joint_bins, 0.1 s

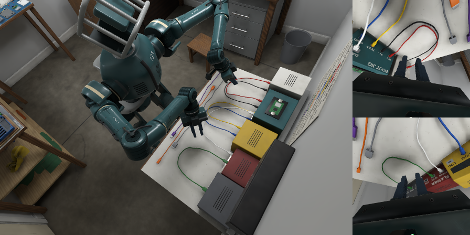R joints 104 15 -105 112 -102 94 -44, 420 -59 123, 36 -29 -89, 63 77 1, 22. L joints 112 61 -116 131 -114 86 -71, 419 289 130, 38 29 -88, -62 78 -1, 22. Torso joints 343. Base. Camera 673 -354 982, -39 31 -86, 80 58 -15

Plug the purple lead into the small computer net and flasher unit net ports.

127 126 129 133 134 134 148 52 128 137 127 133 129 135 137 52 128 128 128 128
